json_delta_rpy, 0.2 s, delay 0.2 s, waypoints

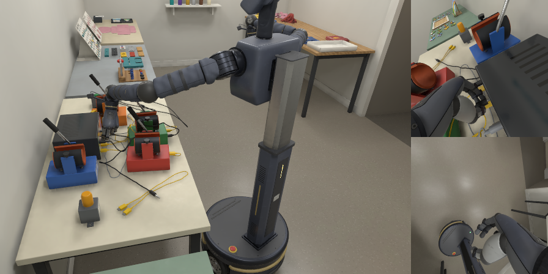R 441 -373 1132, -24 63 -74, -14 -77 -62, 28, tips 15 25 124, 24 68 126, 6 68 125, -10 40 66, -22 39 60. L 499 598 890, 28 12 -95, 87 -44 20, 9, tips 13 -35 124, 23 -60 125, 6 -59 126, -10 -43 56, -22 -42 51. Base. Camera -824 1115 1711, 63 -57 -52, -66 -75 4

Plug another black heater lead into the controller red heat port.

{"right": {"position": {"x": 0.7, "y": 0.9, "z": -0.2}, "rotation": {"roll": -0.1, "pitch": 0.1, "yaw": 0.0}, "thumb": {"thumb_x": -0.1, "thumb_y": -0.6, "thumb_z": 0.3}, "index": {"index_x": 0.1, "index_y": -0.6, "index_z": 0.1}, "middle": {"middle_x": 0.0, "middle_y": 0.4, "middle_z": -0.5}, "ring": {"ring_x": 0.0, "ring_y": 0.0, "ring_z": 0.3}, "little": {"little_x": 0.1, "little_y": 0.0, "little_z": 0.1}}, "left": {"position": {"x": 7.5, "y": 14.7, "z": 0.0}, "rotation": {"roll": 0.2, "pitch": -0.4, "yaw": 0.9}, "grip": 0.00, "thumb": {"thumb_x": 4.5, "thumb_y": -28.6, "thumb_z": -12.8}, "index": {"index_x": -2.1, "index_y": 14.7, "index_z": -5.8}, "middle": {"middle_x": -0.6, "middle_y": 14.9, "middle_z": -7.3}, "ring": {"ring_x": -0.1, "ring_y": -0.1, "ring_z": -0.3}, "little": {"little_x": 0.7, "little_y": 0.8, "little_z": 0.9}}, "base": {"forward": 0.1, "left": 0.0, "turn_left": 0.0}}
